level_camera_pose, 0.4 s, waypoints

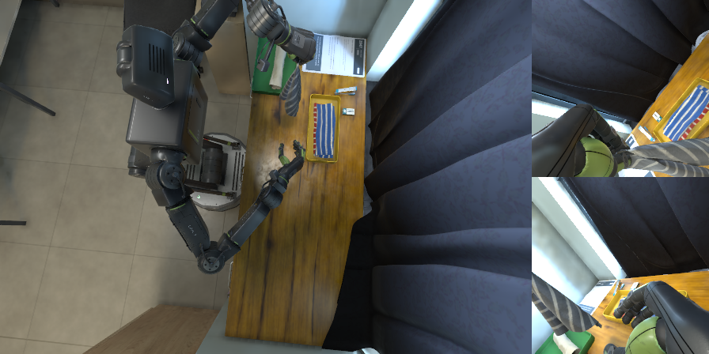R 85 962 316, -17 34 93, 98 0 18, 35, tips 15 22 125, 21 72 126, 4 72 125, -12 72 122, -27 74 110. L 106 751 527, 8 96 28, -98 2 22, 0, tips 14 -40 125, 19 -51 126, 5 -49 125, -13 -47 122, -28 -49 109. Base. Camera 1922, 0 98 20, 100 0 0
R521740329483534593598500518035t500500500i500500500m500500500r500500500l500500500 L526688382508596528402502522000t500500500i500500500m500500500r500500500l500500500 B500500500

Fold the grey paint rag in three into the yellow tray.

Rt500499500m500499500 L527688384514586550403502524000t504475490i500514494m500506497r500499500
